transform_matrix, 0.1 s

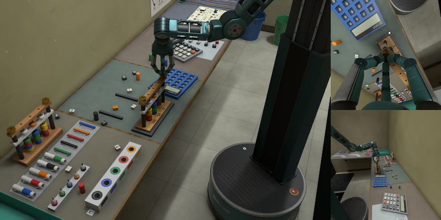R 456 -278 194, 1 1 -100, 53 85 1, 8, tips 0 -13 153, 11 6 152, -11 6 152. Base. Camera 1135 788 1008, -42 -65 -63, -84 54 0
matrix: -0.846 0.533 0.005 0.456 0.533 0.846 0.013 -0.278 0.002 0.014 -1.000 0.194; gripper: 0.008; thumb: 0.000 -0.013 0.153; index: 0.011 0.006 0.152; middle: -0.011 0.006 0.152
base: 0.000 0.000 0.000

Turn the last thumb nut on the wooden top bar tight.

matrix: -0.997 0.073 -0.004 0.455 0.073 0.997 0.006 -0.278 0.005 0.005 -1.000 0.194; gripper: 0.009
